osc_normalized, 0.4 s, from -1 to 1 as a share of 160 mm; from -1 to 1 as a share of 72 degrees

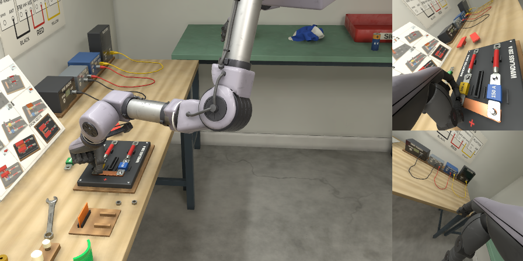R 407 -474 183, 0 0 -100, 100 0 0, 96, tips 15 -12 123, 26 105 124, 5 106 125, -16 106 122, -40 102 103. L 428 380 34, -1 1 -100, -93 38 1, 2, tips 15 -33 107, 22 -56 109, 5 -45 63, -12 -43 56, -28 -40 52. Base. Camera -372 1160 704, 46 -76 -46, -86 -50 -3

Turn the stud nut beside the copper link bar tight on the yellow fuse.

[0.000, 0.000, 0.000, 0.000, 0.000, 0.000, -1.00, 0.000, 0.000, 0.000, 0.000, 0.000, 0.000, 0.000, 0.000, 0.000, 0.000, 0.000, 0.000, 0.000, 0.000, 0.000, 0.004, -0.018, -0.006, -0.006, -0.003, -0.680, 1.00, 0.000, 0.000, 0.000, 0.000, 0.000, 0.000, 0.000, 0.000, 0.000, 0.000, 0.000, 0.000, 0.000, 0.000, 0.000, 0.000, 0.000, 0.000]
